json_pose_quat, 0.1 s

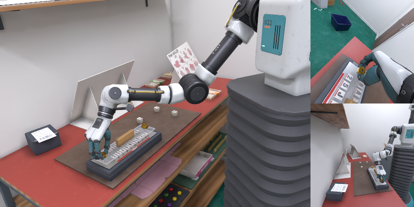R 591 -236 87, 0 0 -100, 79 62 0, 19, tips 13 30 123, 24 62 125, 8 66 126, -10 40 58, -21 41 52. Base. Camera 641 618 637, -28 -87 -40, -94 33 -7
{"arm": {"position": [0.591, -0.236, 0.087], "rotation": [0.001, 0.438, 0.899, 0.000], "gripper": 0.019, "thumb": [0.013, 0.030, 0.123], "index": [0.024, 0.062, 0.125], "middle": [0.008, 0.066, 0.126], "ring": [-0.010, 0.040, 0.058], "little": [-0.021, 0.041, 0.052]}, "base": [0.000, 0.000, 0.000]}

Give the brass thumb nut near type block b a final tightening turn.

{"arm": {"position": [0.590, -0.237, 0.087], "rotation": [0.000, 0.550, 0.835, -0.002], "gripper": 0.004, "thumb": [0.020, 0.063, 0.108], "index": [0.021, 0.046, 0.118], "middle": [0.006, 0.046, 0.116], "ring": [-0.011, 0.041, 0.057]}}
